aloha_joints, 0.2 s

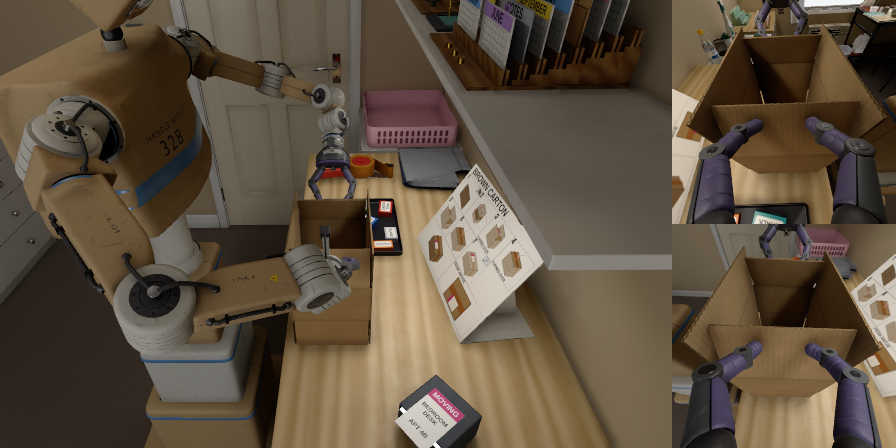R joints 55 47 -64 84 -56 28 122, 410 -158 269, 1 85 -52, 100 -1 0, 50, tips 0 -34 146, 0 33 147. L joints 55 38 -65 85 -53 21 128, 412 83 269, -1 -86 -52, -100 1 0, 49, tips 0 34 146, 0 -32 146. Torso joints 675. Base. Camera 441 -839 872, -2 80 -60, 100 1 -2
[0.964, 0.670, -1.135, 1.481, -0.927, 0.363, 2.229, 0.39, 0.000, 0.034, 0.146, 0.000, -0.032, 0.146, 0.955, 0.825, -1.110, 1.459, -0.985, 0.490, 2.132, 0.39, 0.000, -0.034, 0.146, 0.000, 0.033, 0.147, 0.675, 0.000, 0.000, 0.000]

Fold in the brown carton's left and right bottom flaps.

[1.002, 0.585, -1.169, 1.493, -0.956, 0.218, 2.292, 0.40, 0.000, 0.034, 0.146, 0.000, -0.033, 0.147, 0.983, 0.756, -1.134, 1.502, -1.003, 0.341, 2.192, 0.40, 0.000, -0.034, 0.146, 0.000, 0.033, 0.147, 0.675, 0.000, 0.000, 0.000]
